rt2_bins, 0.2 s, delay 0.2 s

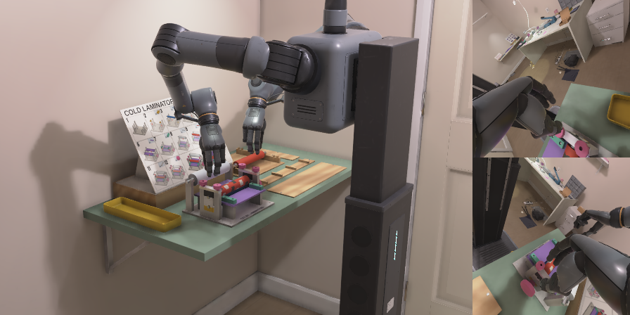R 402 -150 181, 0 -1 -100, -32 95 -1, 38, tips 17 20 124, 26 73 125, 6 74 125, -13 40 67. L 392 121 180, 0 -1 -100, 82 -58 0, 38, tips 17 -20 124, 26 -73 125, 6 -74 125, -13 -40 67. Base. Camera -740 1518 799, 56 -77 -31, -80 -59 0

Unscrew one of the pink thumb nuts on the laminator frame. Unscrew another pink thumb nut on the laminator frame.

0 126 131 124 128 128 72 174 128 128 128 128 128 128 128 128 128 128 128 128 128 123 125 127 129 50 180 128 127 128 128 128 127 128 130 128 128 127 128 128 128 128
